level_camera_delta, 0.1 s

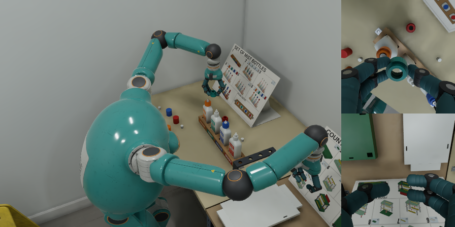R 398 1045 838, 1 100 -1, -37 1 93, 22, tips 0 -20 129, 12 19 131, -12 19 130. L 133 1077 1469, 0 100 0, 90 0 -43, 24, tips 0 21 145, 12 -20 147, -12 -20 147. Base. Camera 2078, -5 63 77, 100 8 0

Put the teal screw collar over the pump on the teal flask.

R500500500500500500501t500499500i500500500m500500500 L505490453499475500485t500489496i500510497m500508498 B500500500
